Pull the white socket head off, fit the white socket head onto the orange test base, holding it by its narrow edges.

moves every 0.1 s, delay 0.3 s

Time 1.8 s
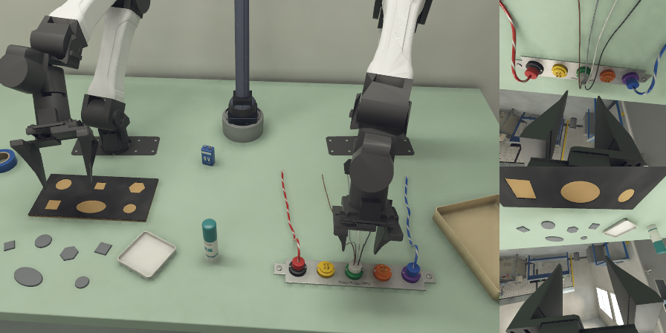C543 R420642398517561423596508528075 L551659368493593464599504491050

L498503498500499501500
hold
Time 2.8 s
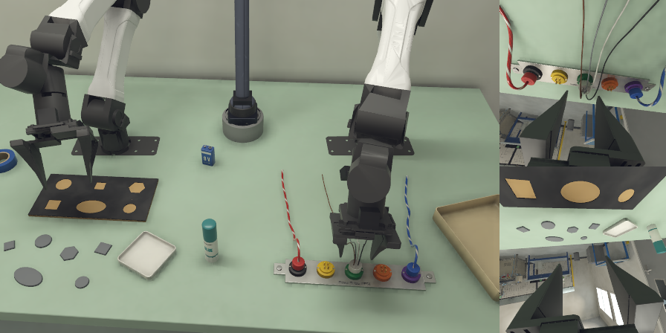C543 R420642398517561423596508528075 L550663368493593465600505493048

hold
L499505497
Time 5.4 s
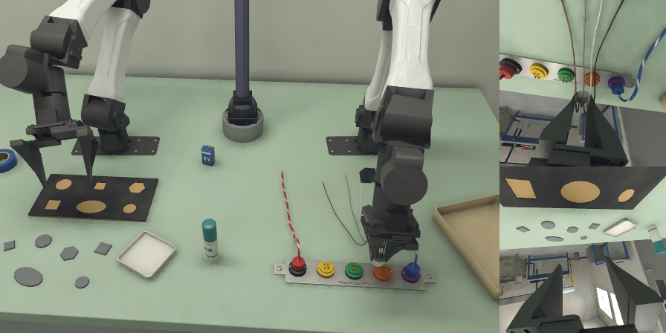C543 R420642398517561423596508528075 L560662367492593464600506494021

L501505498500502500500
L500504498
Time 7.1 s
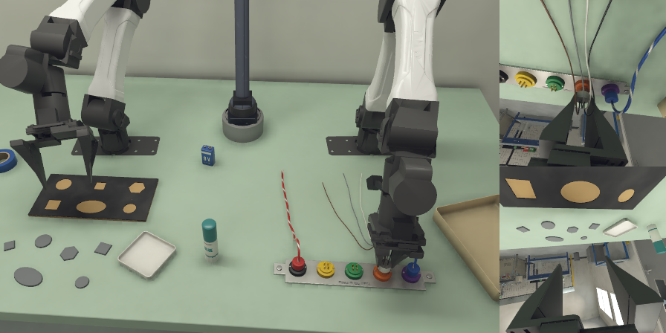C543 R420642398517561423596508528075 L563667367492593464600506493021

L499510497
L499512497
L500514499
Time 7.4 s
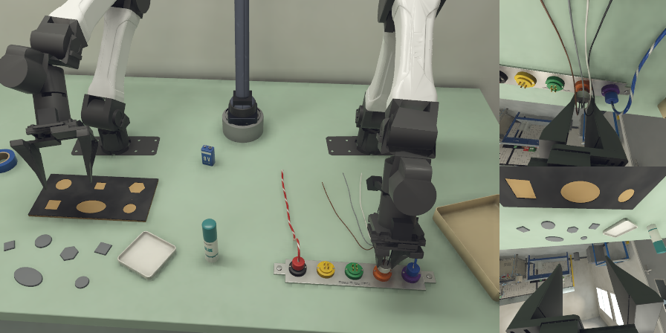C543 R420642398517561423596508528075 L563668367492593464600506493021

L500514503502501500500
L500511506503501500500
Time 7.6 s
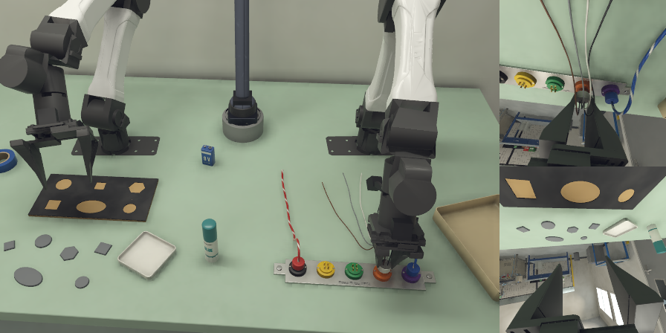C543 R420642398517561423596508528075 L563668367492593464600506493021

L500506504502501500500
L500499501501501500500
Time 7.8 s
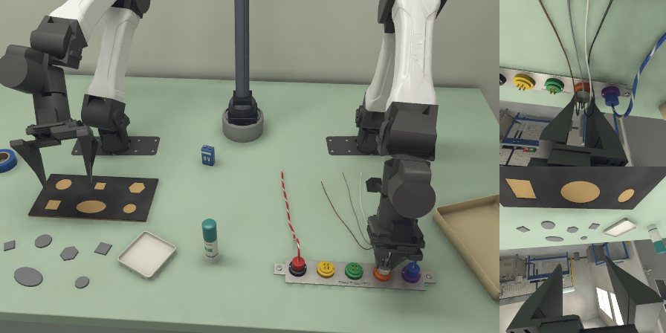C543 R420642398517561423596508528075 L563669367492593464600506493021

L500499500
L500499500501501500500
hold
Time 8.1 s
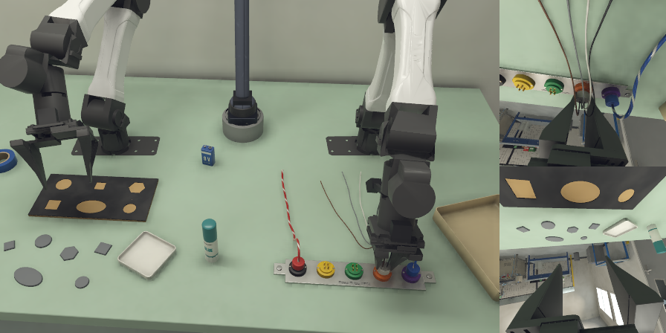C543 R420642398517561423596508528075 L563669367492593464600506493021

hold
L500501505502501500517
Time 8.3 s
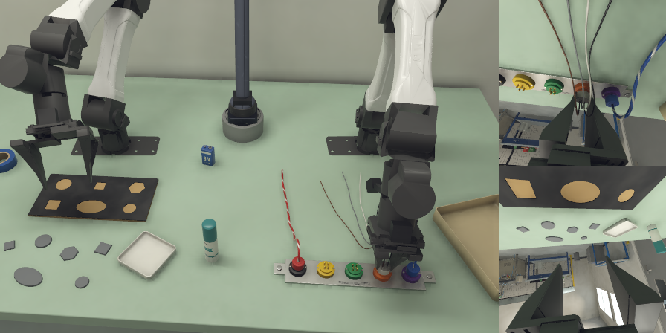C543 R420642398517561423596508528075 L563669367492593464600506493021

L500501509504500500500
L500495514506499500500
L500486517508498501500
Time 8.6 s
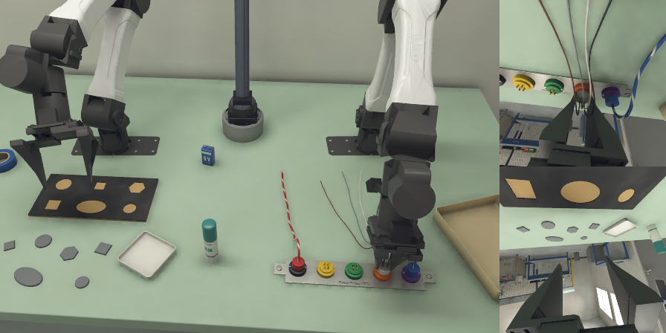C543 R420642398517561423596508528075 L563669367492593464600506493021

L500471515506498501500
L500458512503498501537
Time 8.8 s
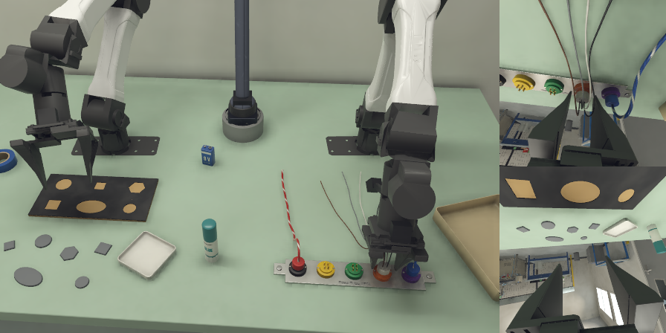C543 R420642398517561423596508528075 L563669367492593465600506493038

L500452512501499501500
L500453514499499501500
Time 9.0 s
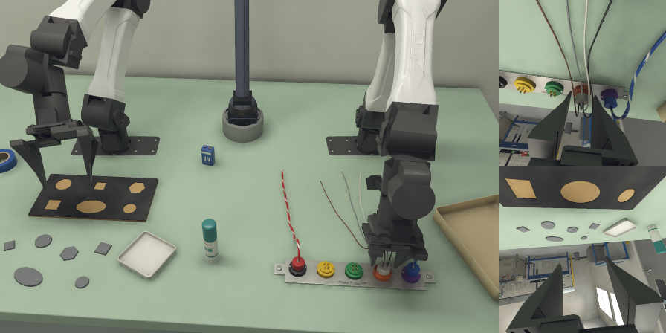C543 R420642398517561423596508528075 L563668369492594467600506493038

L500463517500499501500
L500475518501499501500
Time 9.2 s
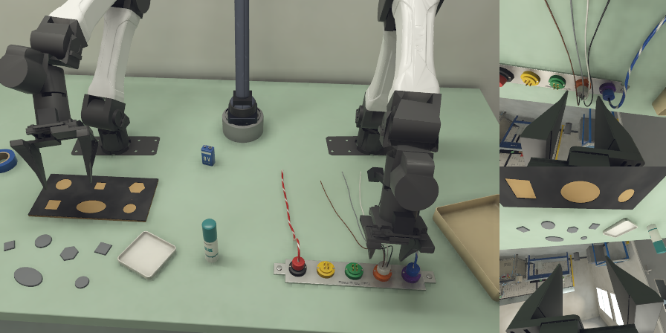C543 R420642398517561423596508528075 L563662369492594467600506494061

L500487515
hold
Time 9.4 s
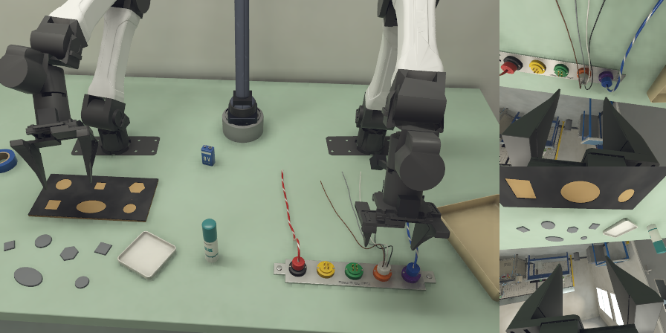C543 R420642398517561423596508528075 L563655369492593464600506494075

hold
hold
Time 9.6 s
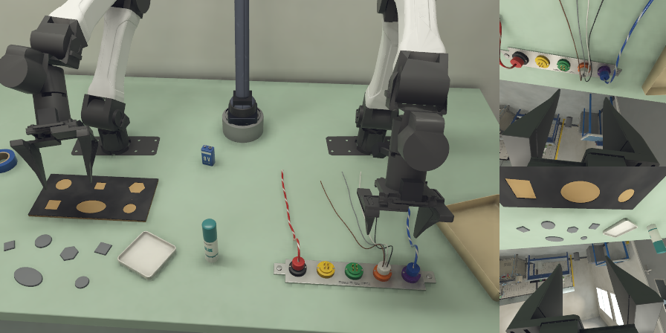C543 R420642398517561423596508528075 L563650371492593463600507494075

hold
hold
